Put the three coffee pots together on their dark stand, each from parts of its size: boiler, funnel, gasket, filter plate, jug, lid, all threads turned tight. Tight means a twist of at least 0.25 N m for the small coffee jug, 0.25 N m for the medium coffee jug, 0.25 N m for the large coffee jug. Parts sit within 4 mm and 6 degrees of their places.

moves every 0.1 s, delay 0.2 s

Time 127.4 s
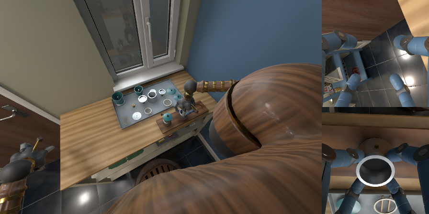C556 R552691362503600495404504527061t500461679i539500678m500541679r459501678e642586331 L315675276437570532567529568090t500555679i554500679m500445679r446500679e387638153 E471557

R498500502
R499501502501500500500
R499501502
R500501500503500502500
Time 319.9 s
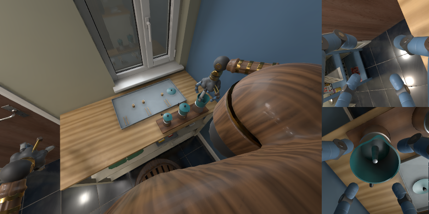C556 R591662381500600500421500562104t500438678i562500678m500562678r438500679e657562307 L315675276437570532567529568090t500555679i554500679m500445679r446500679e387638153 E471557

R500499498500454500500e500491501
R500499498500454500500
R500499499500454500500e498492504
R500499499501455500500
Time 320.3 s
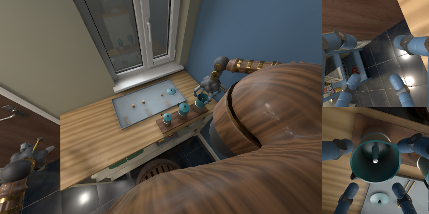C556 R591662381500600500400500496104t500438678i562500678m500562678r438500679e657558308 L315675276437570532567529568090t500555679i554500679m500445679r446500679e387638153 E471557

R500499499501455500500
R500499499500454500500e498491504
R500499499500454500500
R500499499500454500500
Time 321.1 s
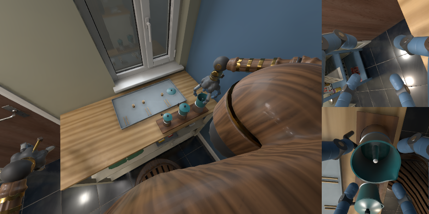C556 R591662381500600500497500400104t500438678i562500678m500562678r438500679e656552310 L315675276437570532567529568090t500555679i554500679m500445679r446500679e387639153 E471557

R500513498500482500500
R500516499500490500500
R500513500
R500507499
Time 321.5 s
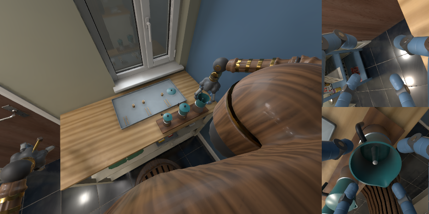C556 R591666381500600500532499405104t500438678i562500678m499562678r438500679e655554312 L315675276437570532567529568090t500555679i554500679m500445679r446500679e387638154 E471557

R500502498
hold
hold
Rt500501500i499500500m501499500r501500500
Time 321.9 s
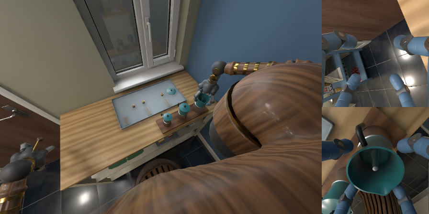C556 R591669381500600500533500406104t500438678i562500678m499562678r438500679e655556312 L315675276437570532567529568090t500555679i554500679m500445679r446500679e387638153 E471557

Rt500504500i495500500m501496500r505500500
hold
Rt500504500m500496500
Rt500504500i496500500m500496500r505500500
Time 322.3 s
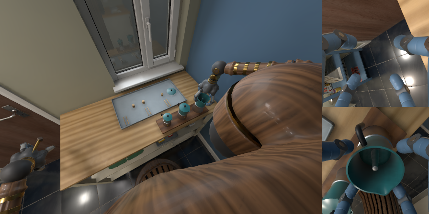C556 R591669381500600500533500405101t500440679i560500679m500560678r440500679e655556312 L315675276437570532567529568090t500555679i554500679m500445679r446500679e387638153 E471557

Rt500504500i495500500m500496500
Rt500501500m500496500r504500500
Rt500502500i498500500m500498500r503500500
Rt500512497i483500496m500483496r518500496
Rt500523493i468500489m500469489r532500489
Rt500527490i461500484m500462485r539500484
R500502499i462500485r538500485
R500505499t500526491
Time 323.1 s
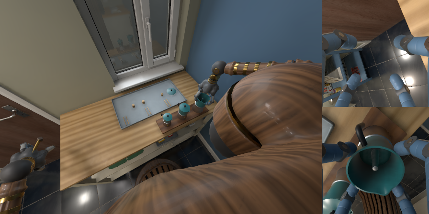C556 R591669381500600500533500406089t500445678i554500678m500554678r446500679e655556312 L315675276437570532567529568090t500555679i554500679m500445679r446500679e387638153 E471557

R500506499500509500500e501504500
R500506499500521500500e500505501
R500506499500533500500
R500507499500543500500
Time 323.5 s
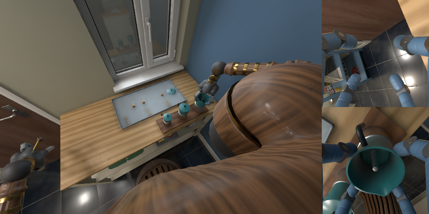C556 R591670382500600500528500404089t500446678i554500678m500554678r446500678e655556313 L315675276437570532567529568090t500555679i554500679m500445679r446500679e387638154 E471557

R501507499500548501500
R501507498500549501500e502515496
R500508498500549500500
R500508499500548500500
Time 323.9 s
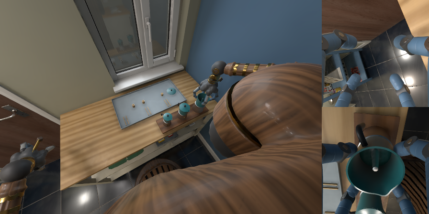C556 R591669382500600500459500409089t500446678i554500678m501554678r446500678e656561311 L315675276437571532567529568090t500555679i554500679m500445679r446500679e387638154 E471557

R500508499500548500500
R500509499500549500500e502517495
R500509499500549501500e501517495
R500510499500548500500e501520495
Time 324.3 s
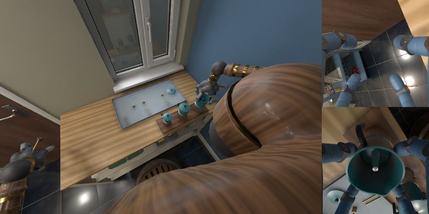C556 R591670382501600500413501451088t500446678i554500678m501554677r446500678e657566309 L315675276437571532567529568090t500555679i554500679m500445679r446500679e387638154 E471557

R501510499500548500500e499520497
R501510499500548501500e500521494
R501511499500549501500e500522493
R500511499500549500500
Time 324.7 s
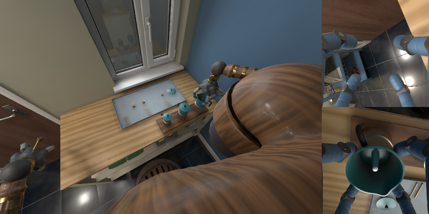C556 R591670382501600500403501523088t500446678i554500678m500554677r446500678e657572308 L315675276437571532567529568090t500555679i554500679m500445679r446500679e387639154 E471557

R500511499500548500500
R501512499500548501500e498524493
R501512499500549501500e498523493
R500512499500547500500
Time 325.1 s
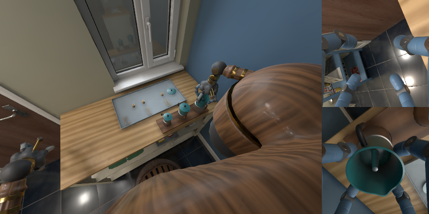C556 R591670382501600500444500583088t500446678i554500678m500554677r446500678e657579305 L315675276437571532567529568090t500555679i554500679m500445679r446500679e387638154 E471557

R500513499500540500500
R501513499500533500500
R501514499500531500500e498514496
R500514499500532500500e499508498
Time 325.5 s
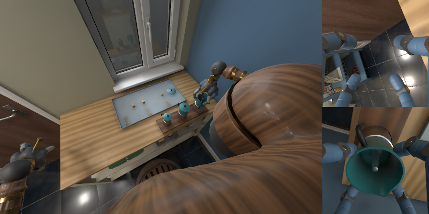C556 R591670382500600500514500599088t500446678i554500678m500554677r446500678e656589303 L315675276437570532567529568090t500555679i554500679m500445679r446500679e387638155 E471557

R500514499500532500500e499507498
R501514499500532500500e499506498
R501514499500533501500e499506498
R500514499500533500500e499506499
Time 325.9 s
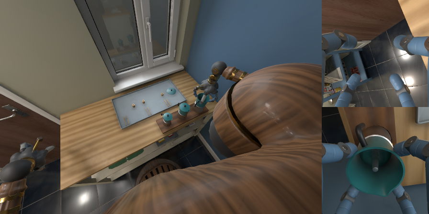C556 R591670382500600500553500585088t500446678i554500678m501554677r446501678e656589303 L315675276437570532567529568090t500555679i554500679m500445679r446500679e387639155 E471557

R501514499500533500500e498506500
R501514500499531500500e498507500
R501514500499519500500e498507501
hold
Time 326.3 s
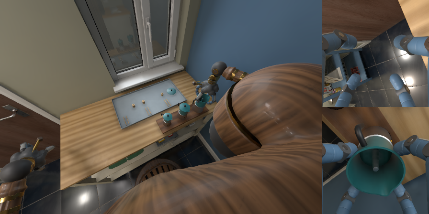C556 R591670382500600501589500546088t500446678i555499678m503554677r447502677e657589302 L315675276437571532567529568090t500555679i554500679m500445679r446500679e387638155 E471557

R502514499500503500500
hold
hold
R502510500t500518495i472501492m497474492r526498492
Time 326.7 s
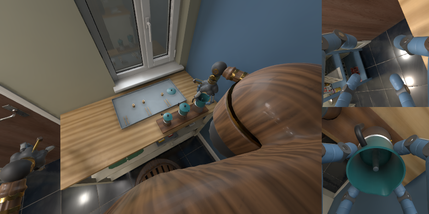C556 R591670382500600501593500538088t500446678i555498678m503554677r447502677e657589302 L315675276437570532567529568090t500555679i554500679m500445679r446500679e387638155 E471557

R502507500499501500500t500505499i491500499m499492499r508500499
R501504500t500499500i500500501m500500501r500500501
R501501499t500499500i501500500m500501500r499500500
R501501499500501499500t500499500i501500500m500502500r499501500
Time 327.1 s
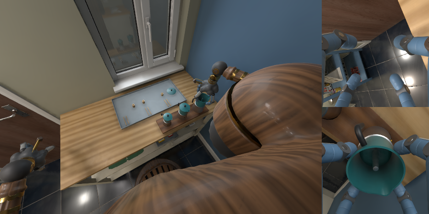C556 R591670382499600500592500538091t500444678i556498678m503555678r446502678e656588302 L315675276437571532567529568090t500555679i554500679m500445679r446500679e387638154 E471557

Rt500499500i501501500m500502500r499500500
R501500499500500500500t500496500i504501500m499505500r494500500
Rt500494500i506502500m498505500r492499500
Rt500494501m497505501r494498501
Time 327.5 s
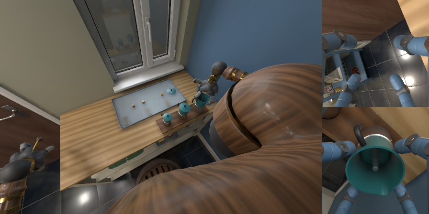C556 R591670381500600500593500538096t500441678i559498678m503557678r444502678e656588301 L315674276437570532567529568090t500555679i554500679m500445679r446500679e387638153 E471557

Rt500498501i502501501
hold
hold
R500491498
R500482498
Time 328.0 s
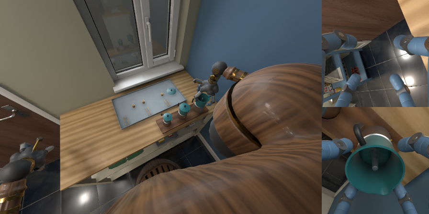C556 R591670381500600500593500538106t500437679i563499679m501562679r437500679e656588301 L315675276437570532567529568090t500555679i554500679m500445679r446500679e387638153 E471557

R500479499500497500500
R500481499500494500500e502486503
R500488499500488500500e501487504
R500496499500481500500e500491504
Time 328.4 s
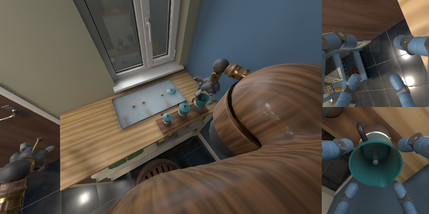C556 R591664381500600500592500540106t500437679i563499679m501562679r438500679e657586301 L315675276437570532567529568090t500555679i554500679m500445679r446500679e387638154 E471557

R500500499500473500500e500491504
R500500499500467500500
R500499499500471500500
R500499499500478500500
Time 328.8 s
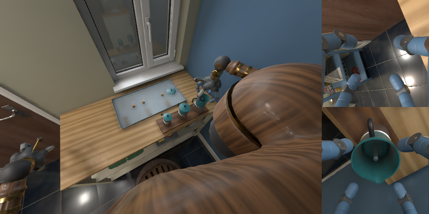C556 R591661381500600500572500569106t500437679i563499679m501562679r438500679e658579302 L315675276437570532567529568090t500555679i554500679m500445679r446500679e387638153 E471557

R500499499500488500500
hold
hold
R498489500t500503500i497501500m499497500r503500500
